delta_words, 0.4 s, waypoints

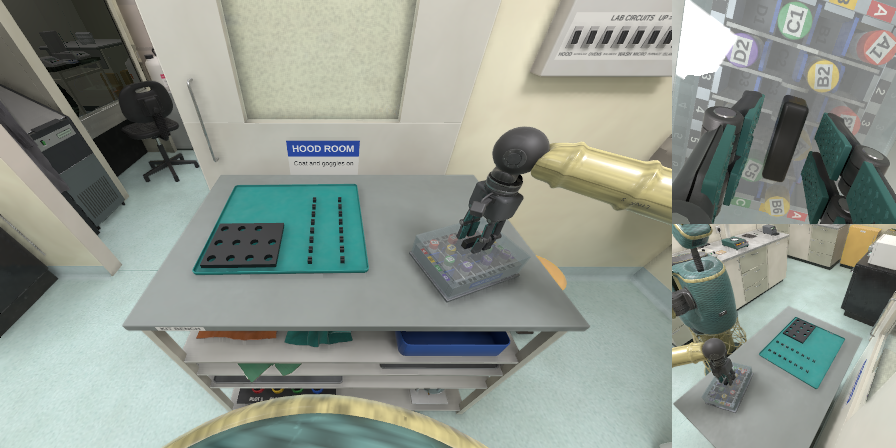R 345 448 452, 0 100 0, -34 0 94, 40. Head 11 42. Camera 554, 0 66 75, 100 0 0

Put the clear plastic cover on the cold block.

R left 4 up 100 near 7 tipaway 0 E500500
